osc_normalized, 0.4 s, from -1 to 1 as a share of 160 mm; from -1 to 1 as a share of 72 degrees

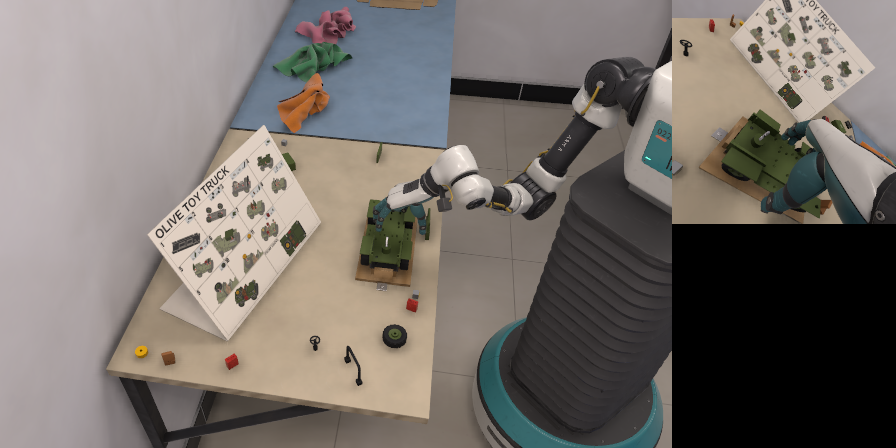R 462 -348 880, -1 -3 -100, 70 -71 1, 88, tips 15 -5 124, 24 98 125, 7 98 125, -10 40 65, -22 39 60. Base. Camera 1165 391 1877, -41 -59 -70, -82 58 -1

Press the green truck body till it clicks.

[-0.159, -0.002, -0.119, 0.013, -0.001, 0.000, -0.81, 0.000, 0.000, 0.000, 0.000, 0.000, 0.000, 0.000, 0.000, 0.000, 0.000, 0.000, 0.000, 0.000, 0.000, 0.000, 0.000, 0.000, 0.000]
